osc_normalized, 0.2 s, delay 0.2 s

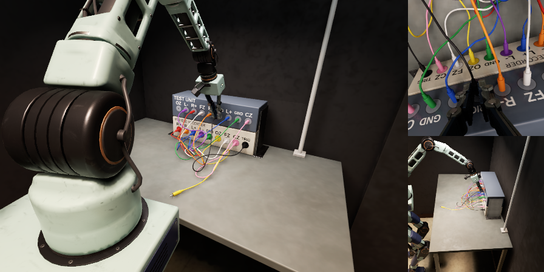R 704 -9 178, 43 -10 -90, 19 98 -1, 11. Base. Camera -157 -224 444, 88 28 -39, 31 -95 3

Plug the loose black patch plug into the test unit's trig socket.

[-0.010, 0.003, -0.003, 0.000, 0.000, 0.000, 1.00, 0.000, 0.000, 0.000]
